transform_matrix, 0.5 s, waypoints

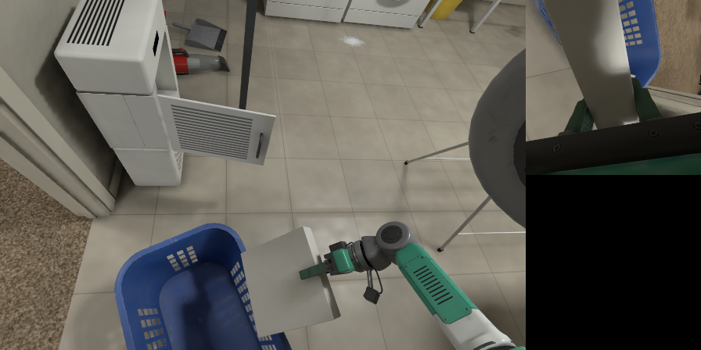R -15 -26 452, 70 14 -70, 69 13 71, 45. Base. Camera 200 74 1128, -14 -49 -86, -99 5 13
matrix: -0.190 0.687 0.701 -0.015 0.982 0.132 0.138 -0.026 0.002 0.715 -0.699 0.452; gripper: 0.045
base: 0.000 0.000 0.000

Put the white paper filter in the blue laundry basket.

matrix: -0.437 0.800 0.411 0.115 0.899 0.389 0.199 0.028 -0.001 0.457 -0.889 0.434; gripper: 0.035
